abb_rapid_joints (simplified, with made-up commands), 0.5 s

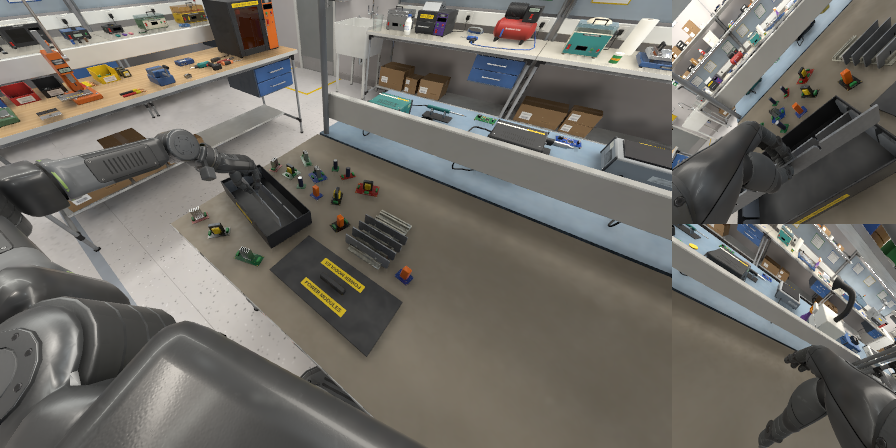R joints 136 84 -106 121 -104 96 -120, 380 -416 1176, 0 0 -100, 88 -48 0, 96, tips 15 -12 123, 21 106 124, 4 106 125, -13 107 122, -28 104 102. L joints 106 87 -116 93 109 -40 -32, 449 481 964, 9 0 -100, -89 44 -8, 0, tips 15 -41 124, 24 -54 125, 6 -54 125, -10 -43 56, -22 -41 51. Torso joints 332. Base. Head 23 49. Camera 69 32 1419, 59 26 -76, 40 -92 -1
T_ROB_R: MoveAbsJ [136.4,83.5,-105.7,120.7,-104.1,95.8,-119.7], v10, fine, tool0;
T_ROB_R: g_MoveTo 96.0;
T_ROB_R: Set_thumb [15.0,-12.0,123.1];
T_ROB_R: Set_index [21.1,105.7,124.2];
T_ROB_R: Set_middle [4.0,106.3,125.3];
T_ROB_R: Set_ring [-12.5,106.7,121.6];
T_ROB_R: Set_little [-28.1,104.4,102.2];
T_ROB_L: MoveAbsJ [105.7,87.4,-116.5,93.1,109.4,-39.6,-32.3], v10, fine, tool0;
T_ROB_L: g_MoveTo 0.0;
T_ROB_L: Set_thumb [15.2,-40.6,123.7];
T_ROB_L: Set_index [24.1,-53.5,125.3];
T_ROB_L: Set_middle [6.0,-53.7,124.8];
T_ROB_L: Set_ring [-10.0,-43.0,55.8];
T_ROB_L: Set_little [-21.9,-41.3,51.1];
Set_torso [331.8];
Set_base [0.0,0.0,0.0];
Set_head [23.5,49.0];

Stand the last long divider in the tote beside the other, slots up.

T_ROB_L: MoveAbsJ [105.3,87.8,-115.8,90.9,112.3,-41.1,-36.6], v30, fine, tool0;
T_ROB_L: Set_thumb [17.2,-55.6,117.6];
T_ROB_L: Set_index [21.9,-46.5,122.3];
T_ROB_L: Set_middle [5.3,-46.5,121.0];
T_ROB_L: Set_ring [-10.3,-42.4,56.1];
T_ROB_L: Set_little [-21.2,-40.5,51.8];
Set_base [0.0,0.2,0.0];
